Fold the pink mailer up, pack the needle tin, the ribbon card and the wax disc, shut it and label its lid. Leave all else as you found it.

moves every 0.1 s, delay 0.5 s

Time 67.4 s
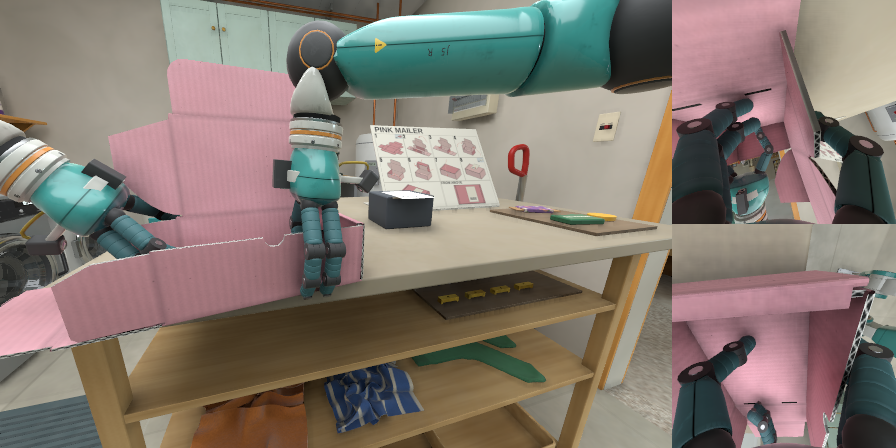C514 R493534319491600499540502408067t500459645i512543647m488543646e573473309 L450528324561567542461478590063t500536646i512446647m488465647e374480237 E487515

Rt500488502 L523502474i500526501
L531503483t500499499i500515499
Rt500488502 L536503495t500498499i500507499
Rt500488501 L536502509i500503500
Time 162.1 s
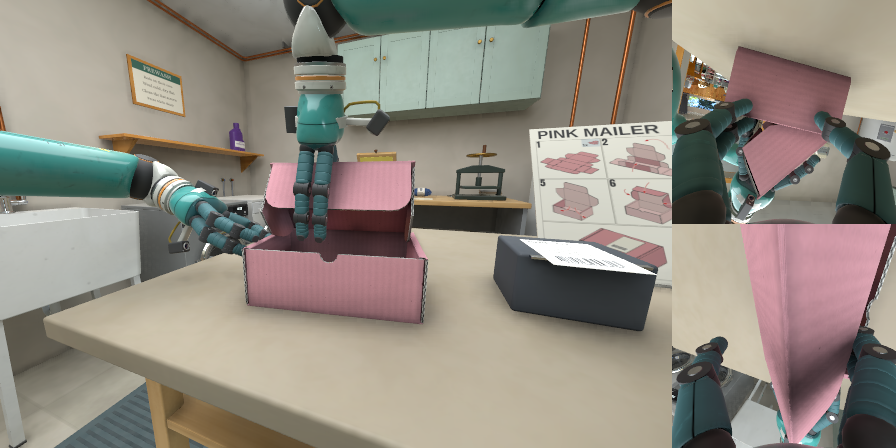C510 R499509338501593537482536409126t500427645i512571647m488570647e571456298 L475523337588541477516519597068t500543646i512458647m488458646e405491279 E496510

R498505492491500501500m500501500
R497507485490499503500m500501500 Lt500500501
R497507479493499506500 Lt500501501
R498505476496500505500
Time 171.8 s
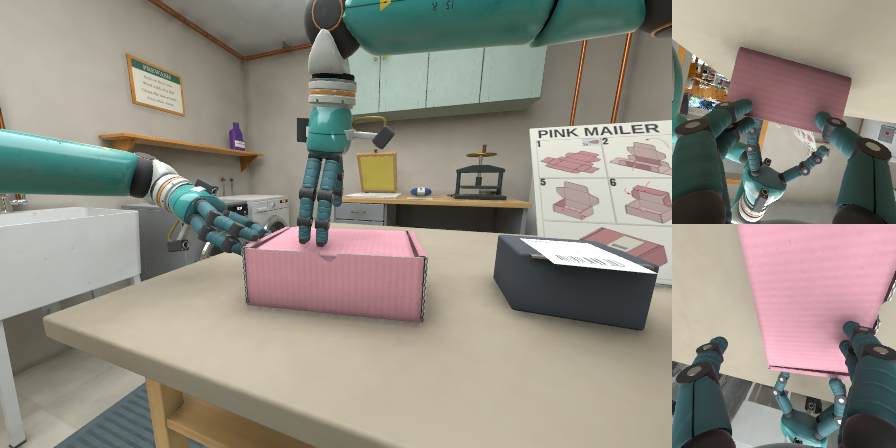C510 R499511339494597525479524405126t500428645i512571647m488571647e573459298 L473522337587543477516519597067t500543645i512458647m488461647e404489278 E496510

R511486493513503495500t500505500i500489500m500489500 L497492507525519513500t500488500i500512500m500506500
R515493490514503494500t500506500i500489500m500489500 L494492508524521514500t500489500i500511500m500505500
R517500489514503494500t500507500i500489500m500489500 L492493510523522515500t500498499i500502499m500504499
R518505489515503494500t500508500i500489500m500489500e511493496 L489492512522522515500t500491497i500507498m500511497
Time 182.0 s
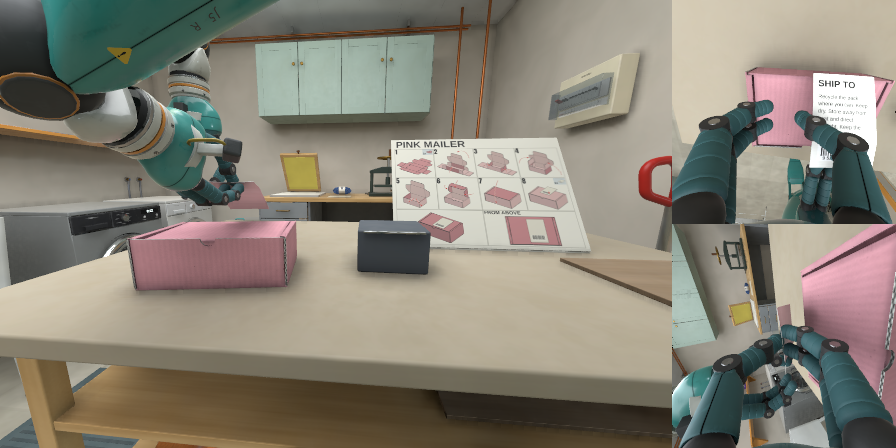C510 R461502344512535593496594466000t500492645i512504647m488505646e522449286 L444505356500600500600500505023t500521645i512481646m488480646e419456286 E496510

R501507492500499500500e498498498 L511502503
R502513485 L522504505
R502513488500499500500 L527504505
R501511495 L526506505
R500508499 L525506505
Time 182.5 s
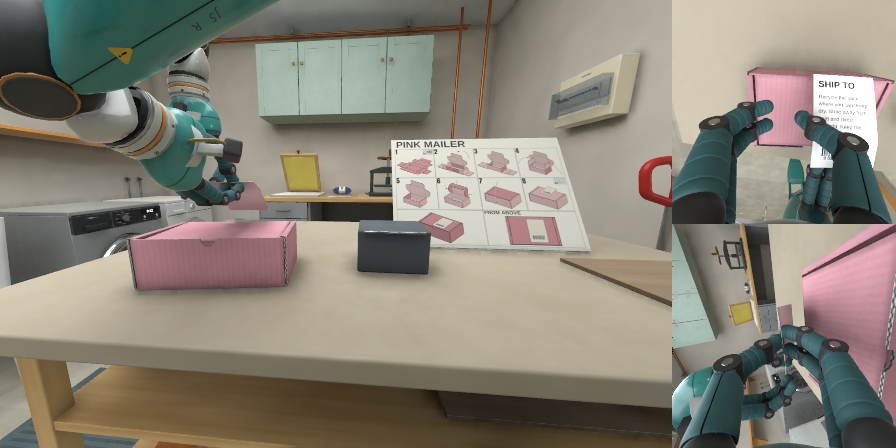C510 R461502344512535593496594466000t500492645i512504647m488505646e522449286 L443505356500600500600500505023t500521645i512481646m488480646e419456286 E496510

R500508498 L523510505
R500507497 L515516503
R500506497 L507522501
R500504498 L502519500
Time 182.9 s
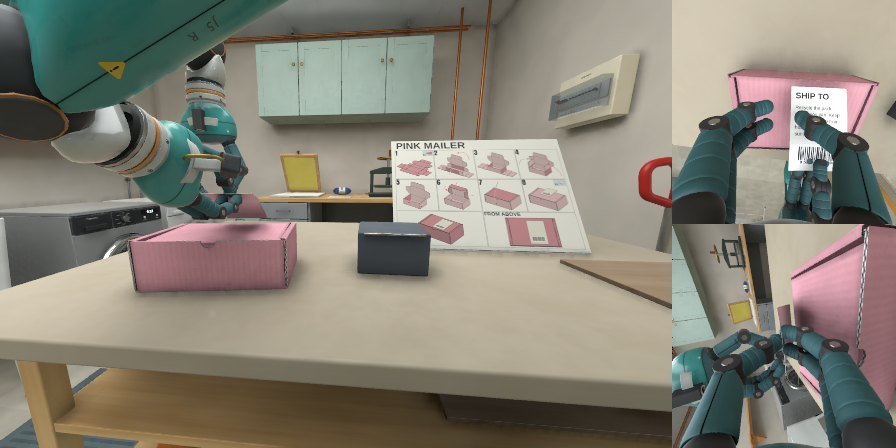C510 R462507339510535593496594466000t500492645i512504647m488505646e521450286 L453507357500600500600500505023t500521645i512481646m488480646e428458288 E496510

R500502499 L500512500
L500505500
Rt500510495m500494498 L500502500
hold
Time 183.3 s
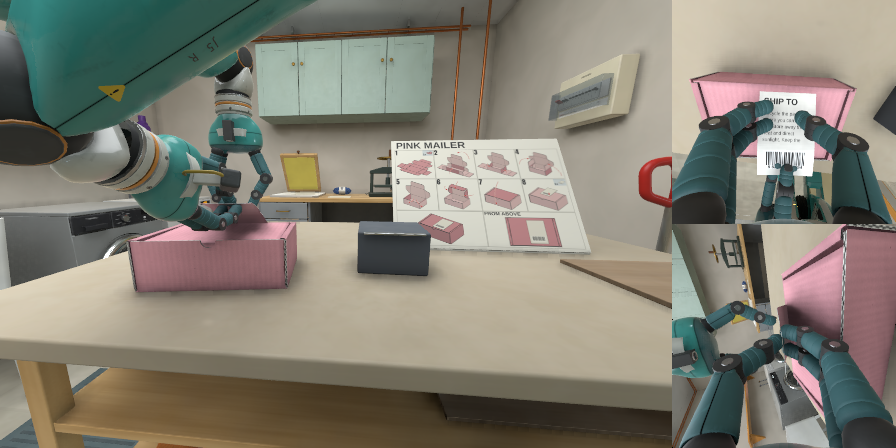C510 R462511338510535593496594466000t500492645i512504647m488505646e520452286 L460512359500600500600500505023t500521645i512481646m488480646e433461290 E496510

Lt500501500
L500502500
L500503500
L500505500
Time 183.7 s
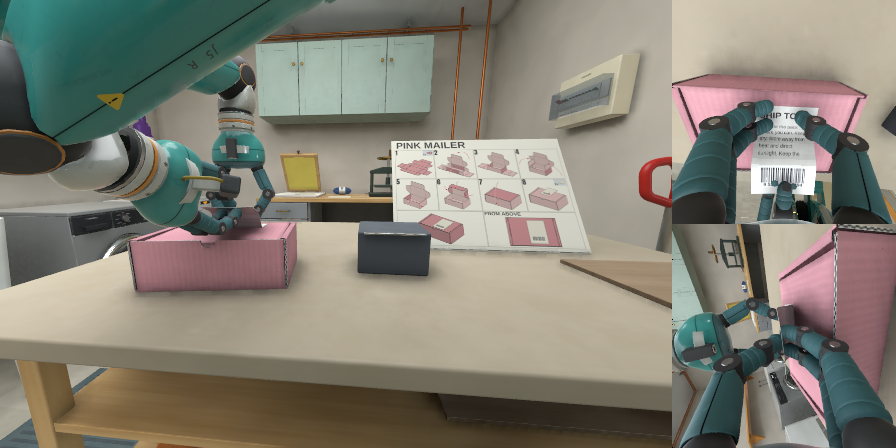C510 R462511338510535593496594466000t500492645i512504647m488505646e520453286 L461517359500600500600500505023t500521645i512481646m488480646e433463290 E496510

Li500499501m500499501
L500506500
hold
L500507500
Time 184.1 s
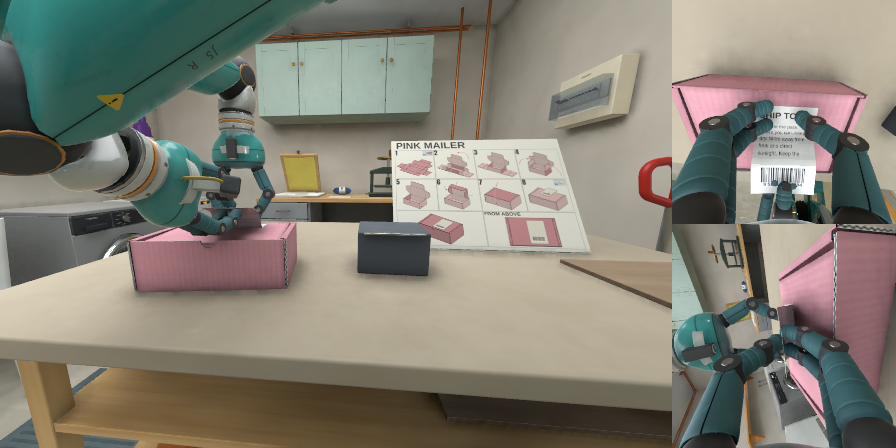C510 R462511338510535593496594466000t500492645i512504647m488506646e520453286 L461517359500600500600500505023t500521645i512481646m488480646e433463290 E496510

Li500498501
Lt500501501
hold
hold
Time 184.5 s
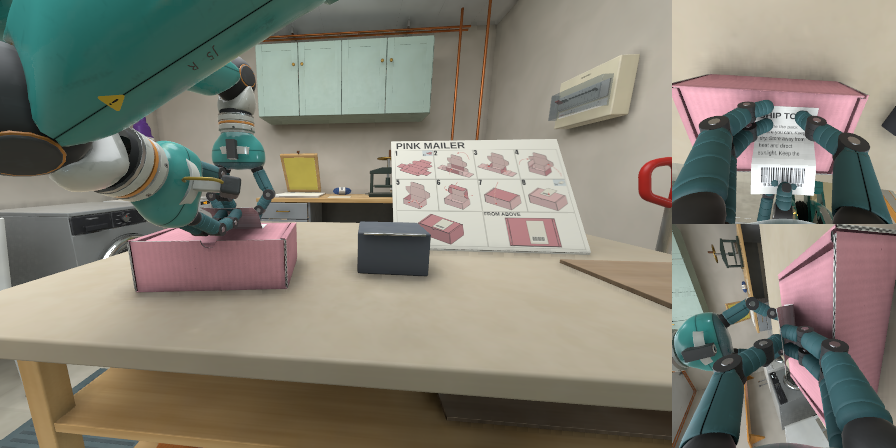C510 R462512338510535593496594465000t500492645i512504647m488506647e520453286 L461517359500600500600500505023t500521645i512481646m488481646e432463290 E496510

Rt500505498i500496499m500497499
Rt500499500i500499500m500499500 Lm500498501
Rt500498500i500501500m500502500 Li500498502
Rt500497500i500503500m500503500
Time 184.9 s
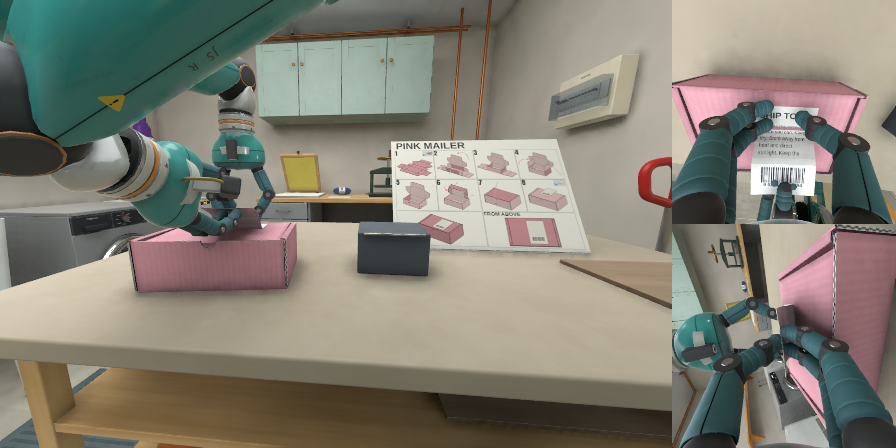C510 R462512338510535593496594465000t500492645i512504647m488506647e520453286 L461517359500600501600500505023t500521645i512481646m488480646e432463290 E496510

Rt500497500i500504500m500505500 Lt500502501
Rt500495500i500509500m500508500 Li500497502
Rt500497500m500508500
Rt500498500m500508500
L500507500499500500500
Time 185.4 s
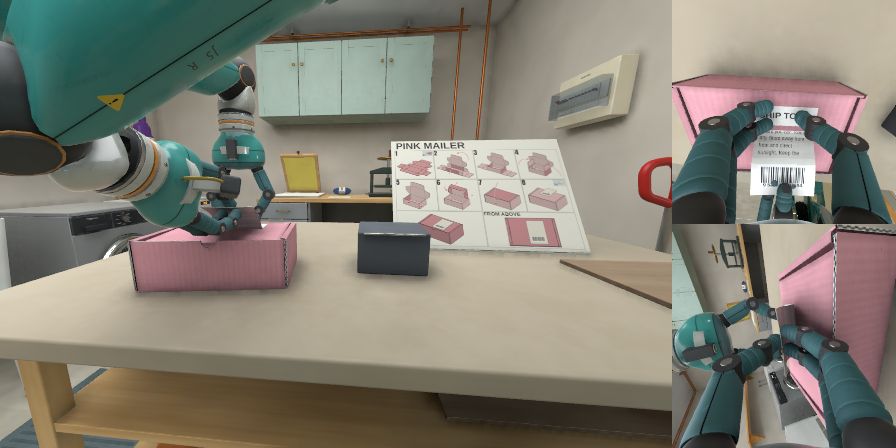C510 R462511338510535593496594466000t500489645i512505647m488507647e520453286 L461517359500600501600500505023t500521645i512481646m488480647e432463290 E496510

hold
R500500498
R500500492i500499499 Li500496501
R500499484m500501501
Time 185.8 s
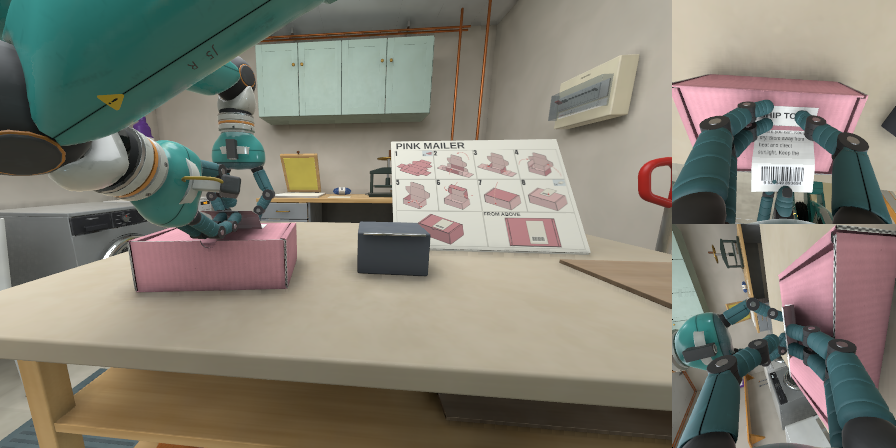C510 R462511338510535593496594466011t500486645i512513647m488513646e520453286 L461517359500600501600500505023t500521646i512481647m488480647e432463290 E496510

R500497475m500498500 Lt500503500
R501497478m500497500
R501499490
R500501499m500498500 Li500496502
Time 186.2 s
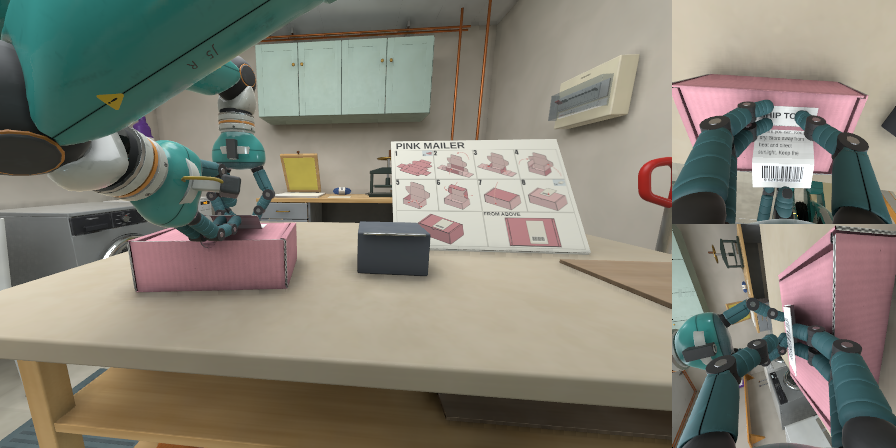C510 R462511337510535593496594466014t500485645i512515647m488517646e520452286 L461517359500600501600500505023t500521646i512481647m488480647e432463290 E496510

hold
Lt500501501
hold
Li500495502
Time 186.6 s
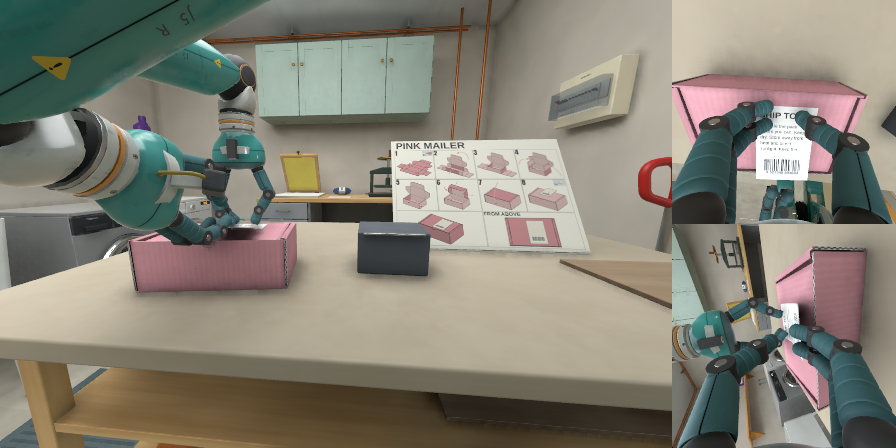C510 R462510328510535593496594466012t500485645i512514646m488516647e519451285 L461517359500600501600500505024t500522645i512481646m488480647e432463290 E496510

Lm500499500
hold
hold
Lt500501501
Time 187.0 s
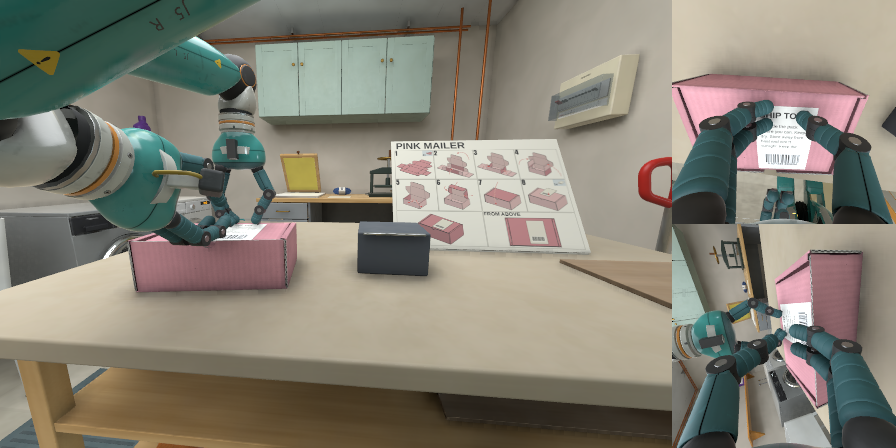C510 R462510328510535593496594466012t500485645i512514646m488514647e519451285 L461517359500600501600500505025t500522646i512480647m488480647e432463290 E496510

R507496499t500491500i500509500m500508500 L499508501
R518488493m500509500
R526482489t500492500 L500509498m500501500
R528480489m500504500 L500509492t500501500
R529481489e522476502 L500509486
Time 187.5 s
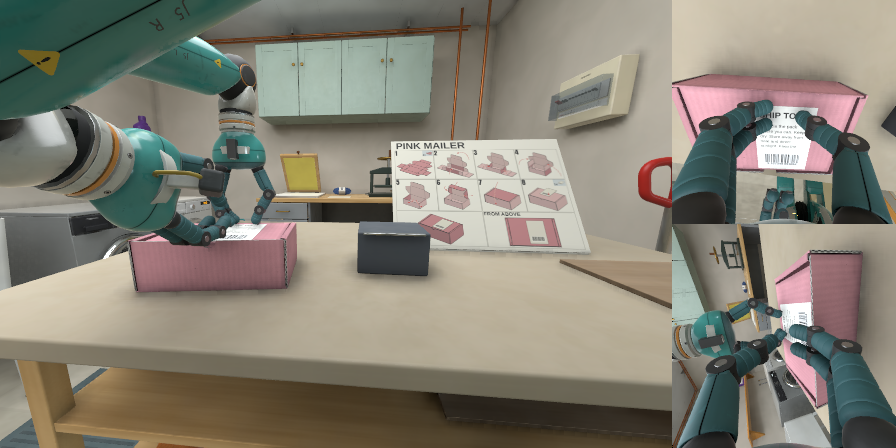C510 R462510328510535593496594466012t500485645i512514646m488514647e519451285 L461517359500600501600500505025t500521646i512480647m488479647e432463290 E496510

R528480488501500500500 L500509481
R528480488 L500509479
R528480488e516469490 L500509479
R522485492e510472488 L500508479
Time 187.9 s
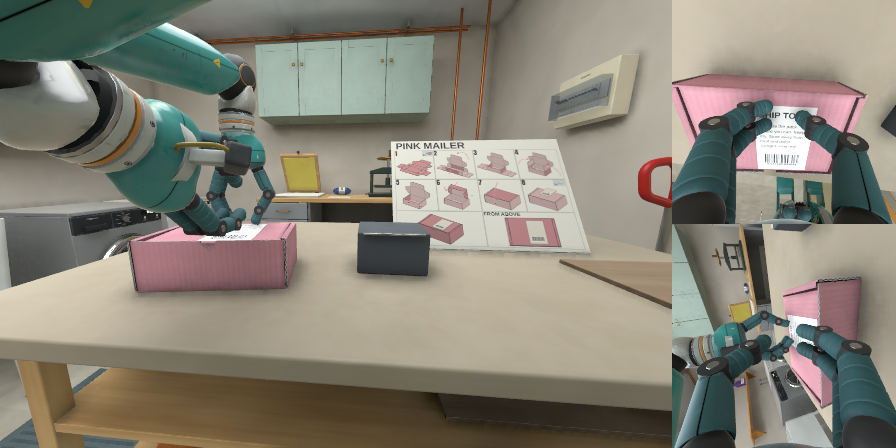C510 R473504323510535593496594465029t500476646i512522646m488523647e527443287 L461517358500600501600500505024t500521646i512480646m488480647e430463289 E496510

R510493496e507488496 L500508478498500500500
L500508479m500499500
L500508480
L500508484
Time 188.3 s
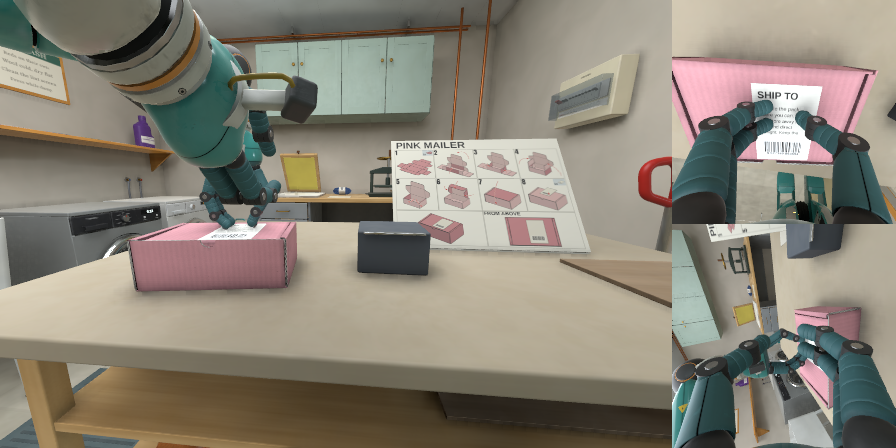C510 R485494318509534594496594466030t500476646i512523646m488523647e537431286 L462517351500600502600500505024t500521645i512480646m488481647e420462287 E496510

hold
hold
L499507497
hold
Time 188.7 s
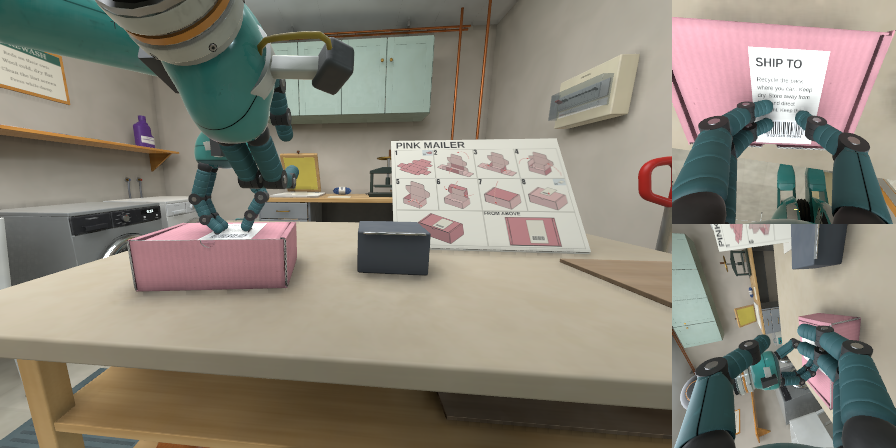C510 R488493317510534593496594466030t500476646i512523646m488523647e538428285 L462517342500600502600500505024t500521645i512480646m488480646e413462284 E496510

hold
L500502498t500509500i500486502m500492500
L497495498t500511500i500485502
L486484502t500509500i500484501
L475474505t500502500i500495500
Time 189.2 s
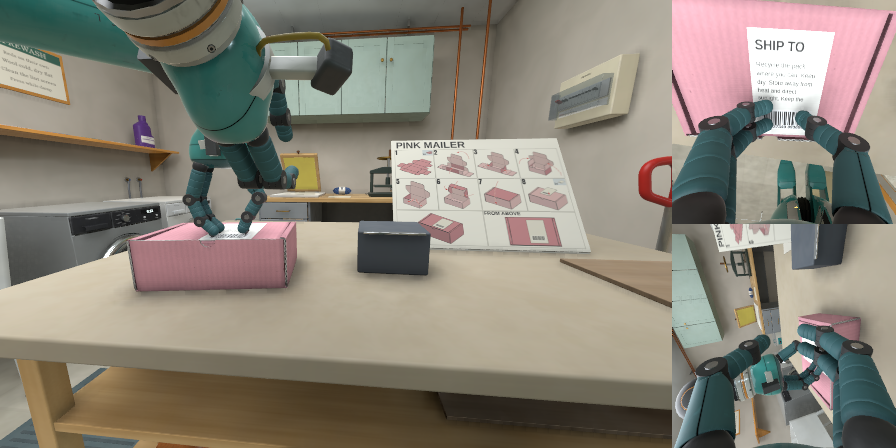C510 R488493317510534593496594466030t500476646i512523646m488523647e538428285 L462518340500600502600500505024t500521645i512480646m488480646e412462284 E496510

L470471505i500503499
L469473505t500498500i500506499
L470473506i500506499
L472474506
L483485503
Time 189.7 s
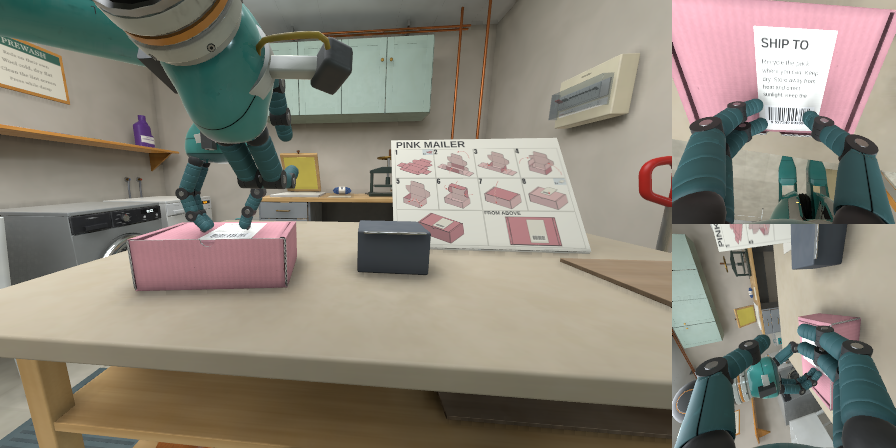C510 R488492317510534593496594466030t500476646i512523646m488523647e538428284 L458513340500600500600500505045t500531646i512466648m488473647e410458282 E496510

hold
L500501500
hold
hold
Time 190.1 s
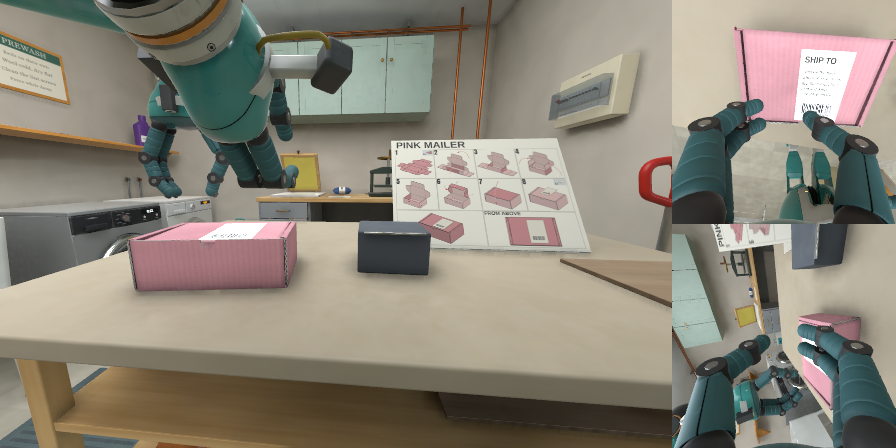C510 R488492317510534593496594466030t500476646i512523646m488523647e538428284 L445500343500600500600500505041t500530646i512471647m488472647e406453279 E496510

hold
hold
hold
hold
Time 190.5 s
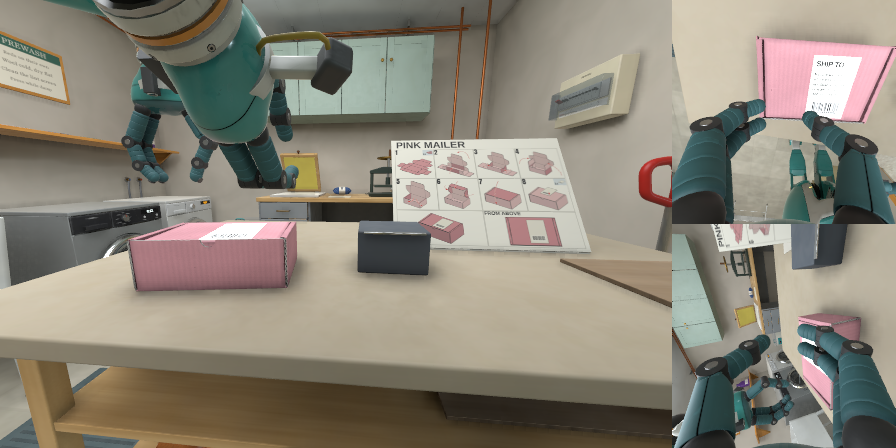C510 R488493317510534593496594466030t500476646i512523646m488523647e538428284 L442497343500600500600500505040t500529646i512472647m488472647e406453279 E496510

hold
hold
hold
hold
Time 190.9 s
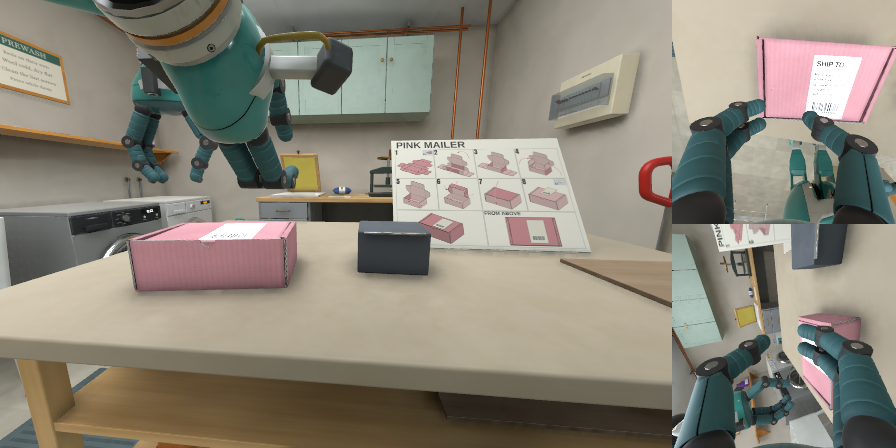C510 R488493317510534593496594466030t500476646i512523646m488523647e538428284 L442498343500600500600500505040t500529646i512472647m488472647e406453279 E496510

hold
